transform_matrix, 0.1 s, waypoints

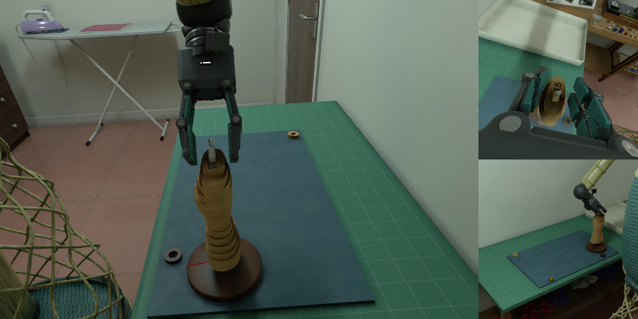R 637 -251 273, -3 -71 -71, -100 5 -1, 48. Camera 653 -638 498, 5 84 -54, 99 -9 -5
matrix: -0.042 -0.999 -0.031 0.637 -0.707 0.052 -0.705 -0.251 0.706 -0.008 -0.708 0.273; gripper: 0.048

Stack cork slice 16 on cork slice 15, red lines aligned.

matrix: -0.042 -0.999 -0.031 0.639 -0.706 0.052 -0.706 -0.225 0.707 -0.007 -0.708 0.296
